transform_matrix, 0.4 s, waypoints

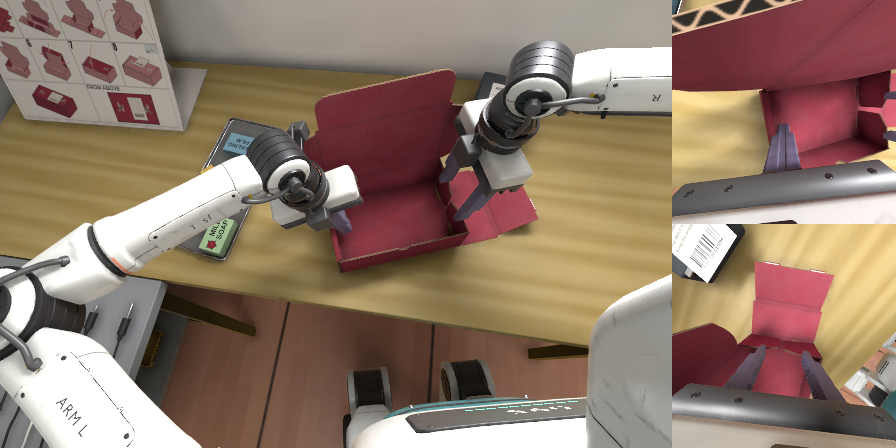R 454 -55 82, 0 11 -99, -99 -14 -1, 66. L 435 144 43, 6 -26 -97, 12 -96 26, 0. Base. Camera 185 133 643, 39 4 -92, -8 -99 -8
right matrix: 0.140 -0.990 -0.004 0.454 -0.984 -0.139 0.112 -0.055 -0.112 -0.012 -0.994 0.082; gripper: 0.066
left matrix: 0.992 0.116 0.056 0.435 0.127 -0.959 -0.255 0.144 0.024 0.260 -0.965 0.043; gripper: 0.000
base: 0.000 0.000 0.000

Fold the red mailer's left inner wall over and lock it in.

right matrix: 0.523 -0.852 -0.030 0.463 -0.849 -0.524 0.073 -0.096 -0.078 -0.013 -0.997 0.103; gripper: 0.027
left matrix: 0.992 0.121 0.041 0.435 0.128 -0.944 -0.304 0.145 0.002 0.307 -0.952 0.032
